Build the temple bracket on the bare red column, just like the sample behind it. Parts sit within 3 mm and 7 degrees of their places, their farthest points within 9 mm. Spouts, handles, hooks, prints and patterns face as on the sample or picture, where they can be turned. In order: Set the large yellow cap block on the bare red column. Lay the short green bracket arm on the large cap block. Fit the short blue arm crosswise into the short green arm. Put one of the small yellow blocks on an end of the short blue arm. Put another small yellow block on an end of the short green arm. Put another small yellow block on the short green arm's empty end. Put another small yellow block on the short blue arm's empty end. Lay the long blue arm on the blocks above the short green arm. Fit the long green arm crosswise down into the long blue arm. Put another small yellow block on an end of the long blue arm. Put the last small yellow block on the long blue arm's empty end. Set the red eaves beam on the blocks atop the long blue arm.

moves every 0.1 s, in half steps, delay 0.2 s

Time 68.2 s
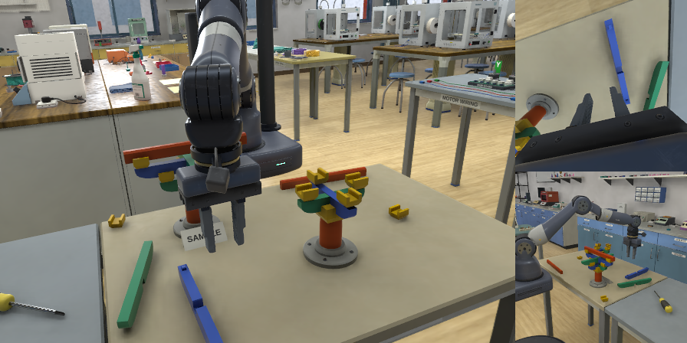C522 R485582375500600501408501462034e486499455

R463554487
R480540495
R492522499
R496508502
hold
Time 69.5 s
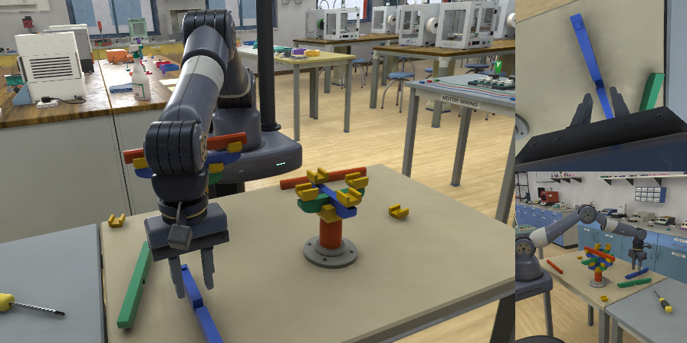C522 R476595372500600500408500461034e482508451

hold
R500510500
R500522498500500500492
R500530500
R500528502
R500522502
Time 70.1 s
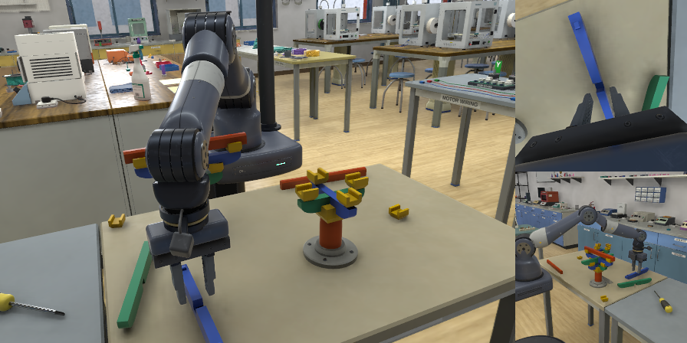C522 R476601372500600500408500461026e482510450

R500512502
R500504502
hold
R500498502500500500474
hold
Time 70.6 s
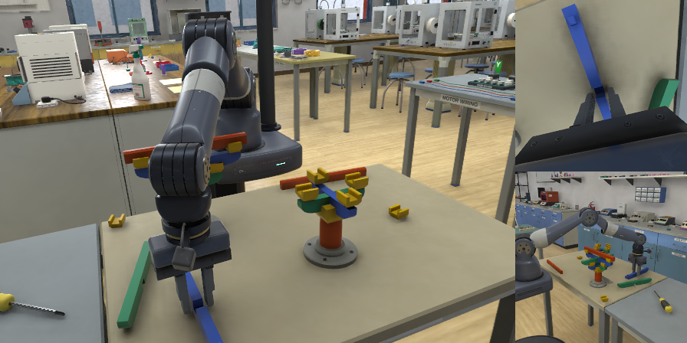C522 R476603372500600500408500461026e482512449

hold
hold
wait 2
R502482502
R506462506500504500500
R515440511500512500500
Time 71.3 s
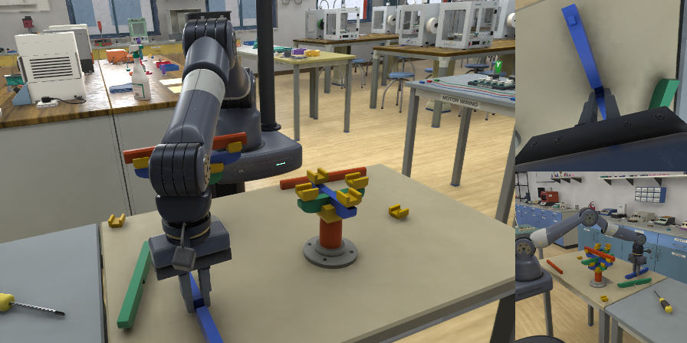C522 R477602372500600500408500461015e482511449

R523430514500522500500
R527430516500530500500
R527436518500536500500
R527444520500536500500
R531444520500536500500
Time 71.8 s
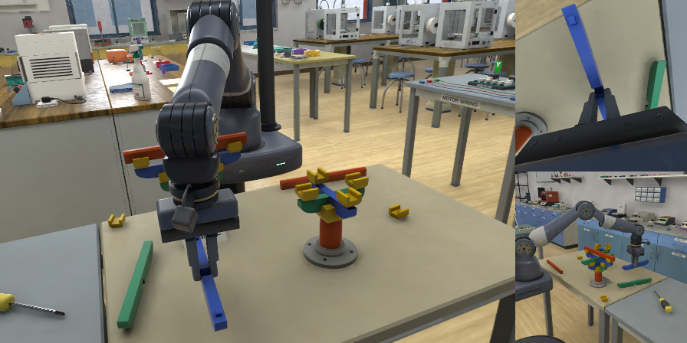C522 R482585375500600500402500482015e485500455

R534446522500536500500
R534448524500538500500
R538450525500538500500
R540454525500536500500
R542458527502536500500
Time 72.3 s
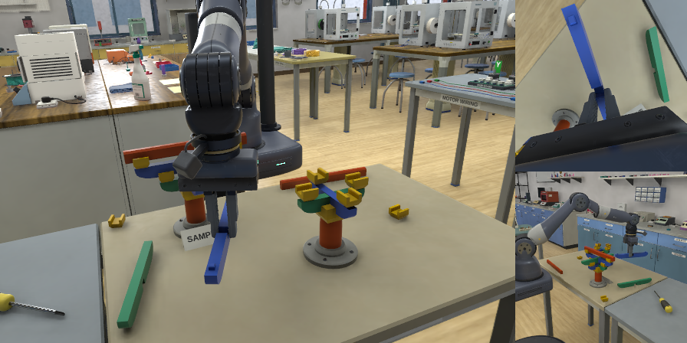C522 R492571381500600500402500517015e489490462

R546460531502538500500
R548464531500538500500
R548466533500536500500
R551472534500536500500
R553476534500538500500
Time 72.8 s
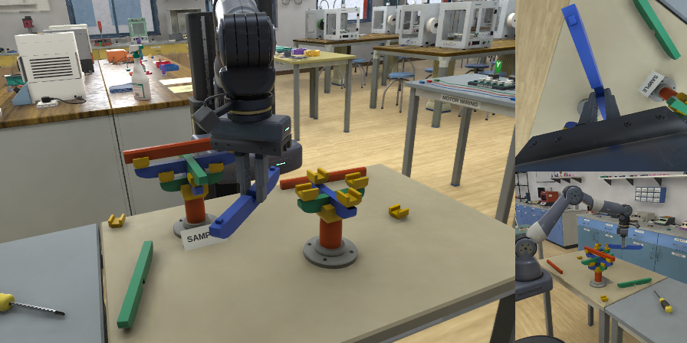C522 R503562388500600500412500547015e495482469

R555480536500538500500
R555486536500536500500
R555490536500538500500
R555494536500538500500
R557502536500536500500
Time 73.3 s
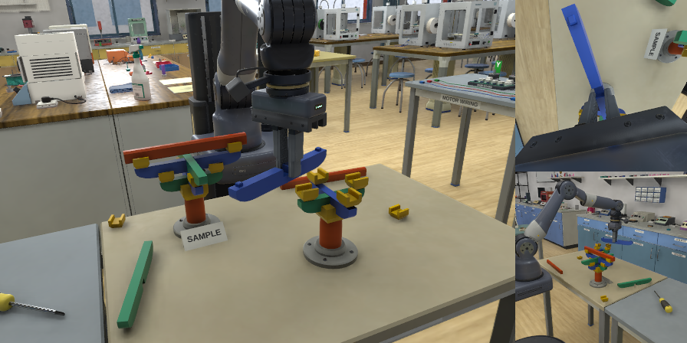C522 R519557398500600500436500577015e501477477

R557506536500536500500
R561514540500532500500
R559522540500524500500
R542526527500512500500
R521524515500504498500
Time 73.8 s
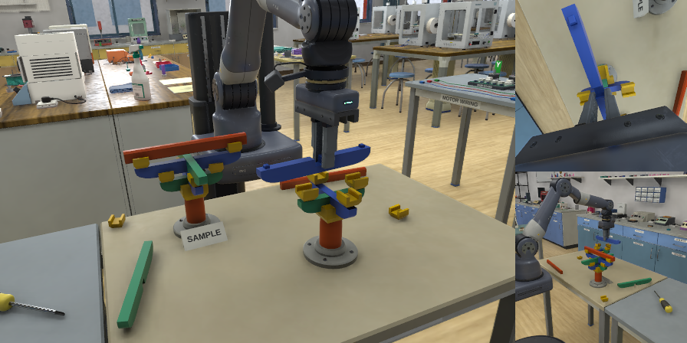C522 R536560408499600500462499592015e507475482

R507516508
hold
R498498502
hold
hold
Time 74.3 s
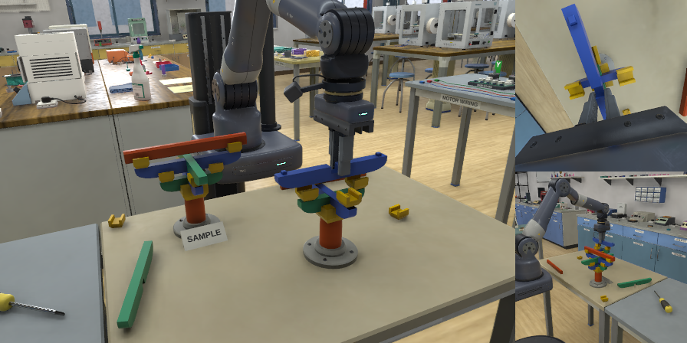C522 R539564410500600500463500593015e509475482

hold
hold
R496498500
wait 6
R500502504
R502506504
R500510504
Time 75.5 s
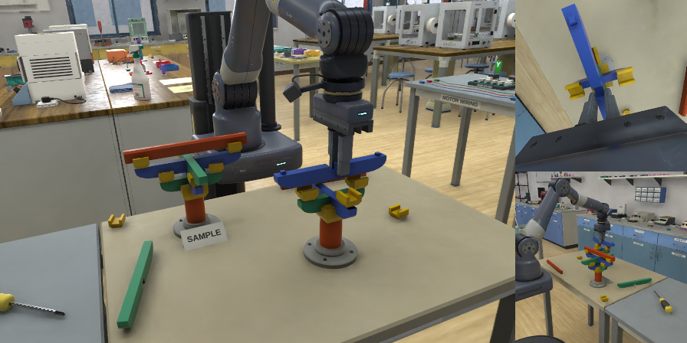C522 R538564410500600500463500593015e508475482

R498512502
R498512502
R498512502
R498512502
R498512502
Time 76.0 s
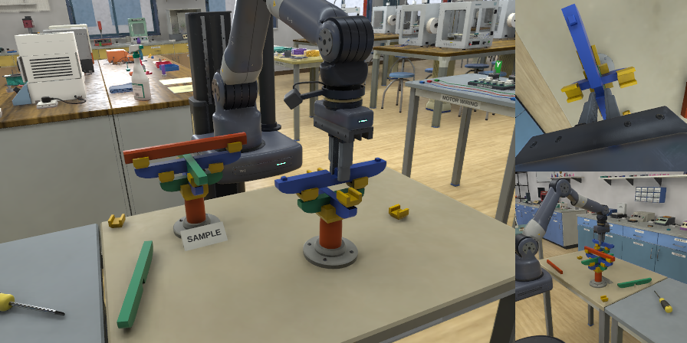C522 R539568410500600500463500593015e509476481

R498514502
R498518502
R498516502
hold
hold
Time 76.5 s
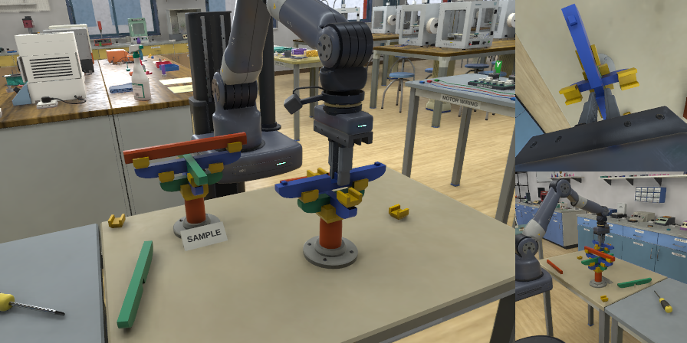C522 R539569410500600500463500593015e509476480

R498508502
R498502502500500500513
hold
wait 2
R498494500
R496480500
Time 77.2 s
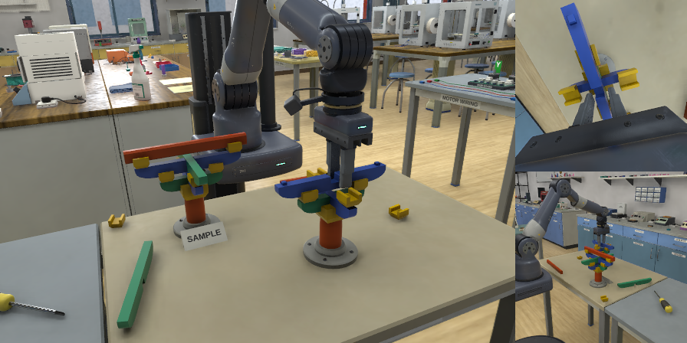C522 R539570410500600500463500593028e509476481

R490464499500500500503
R466454494500492500500
R439454490500484500505
R421464488500474500500
R411478486500466500500
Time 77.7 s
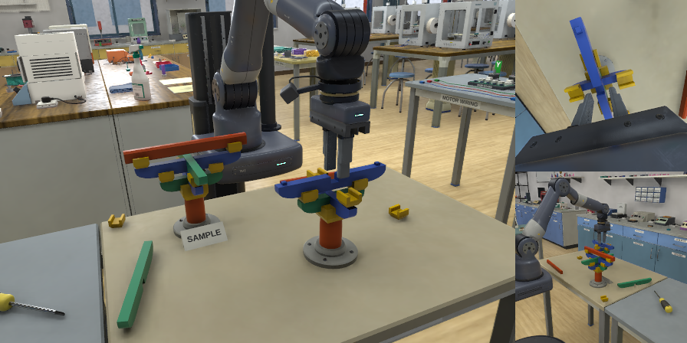C522 R534562409500600500459500591034e505473483

R403488485500462500500
R405496487500464500500
R405504485500462500500
R405512485500462500500
R407518485500462500500
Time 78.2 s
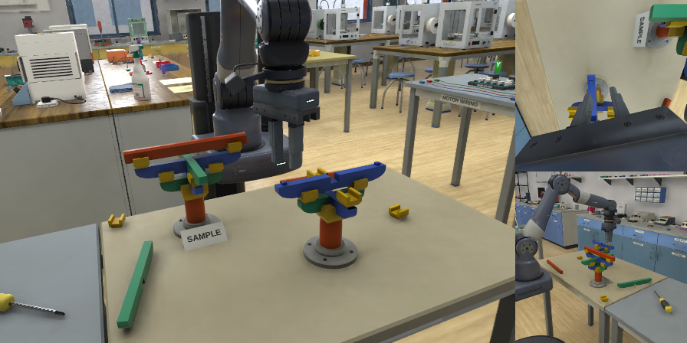C522 R509558405500600500433501574034e495472483

R407524487500462500500
R407528487500462502500
R411532486500462502500
R415538486500462500500
R415544486500462500500
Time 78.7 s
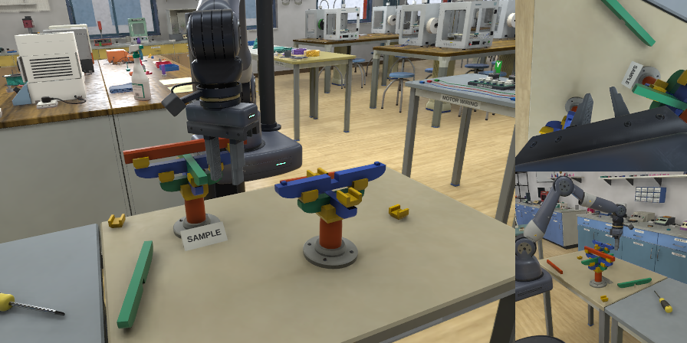C522 R484564401500600500411500546034e485475478

R419548488500462500500
R419554488498462500500
R423558487498464500500
R427564491500464500500
R437568492500472500500
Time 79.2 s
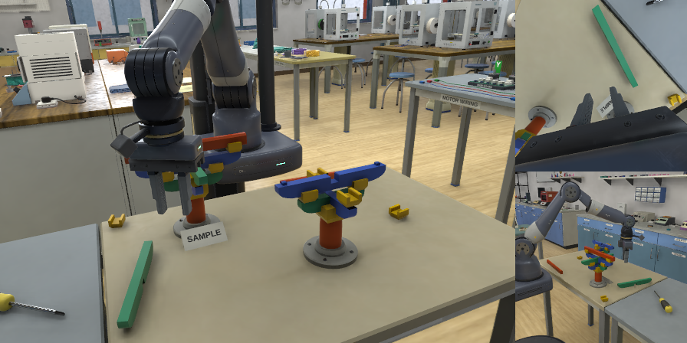C522 R460579396501600500400500509034e474483469

R447566492498482500500
R466552496498490502500
R482534499
R494518500
R498504500500500500500
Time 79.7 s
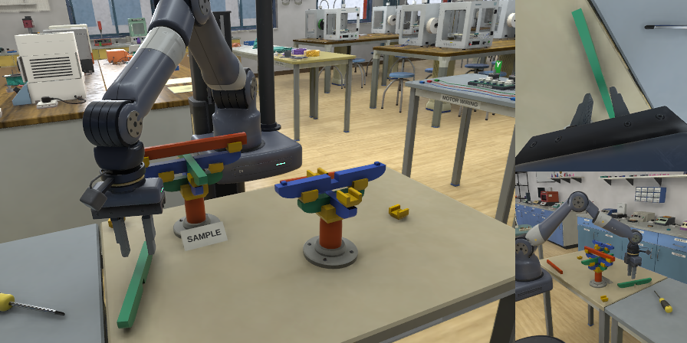C522 R448595394500600500400500493034e467492463

hold
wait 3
R502498502
R504498502
hold
hold
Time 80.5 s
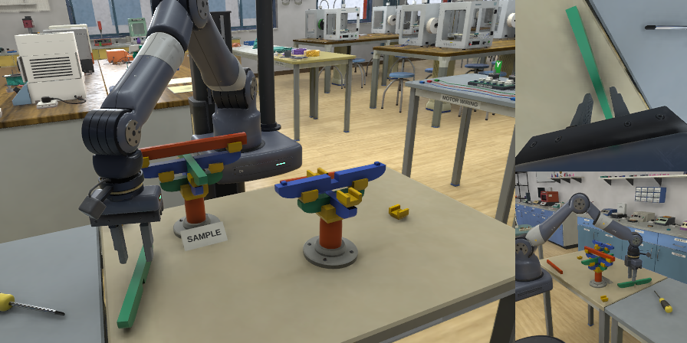C522 R448595394500600500400500493034e467493463

hold
R502510500
R504524498500500500492
R504532498
R502530500
R500522502
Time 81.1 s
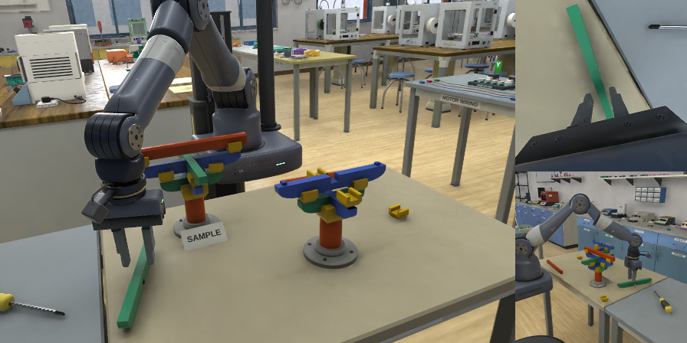C522 R448599394500600500400500493026e467495461

R500512502
R498504502
hold
hold
R502498502500500500474
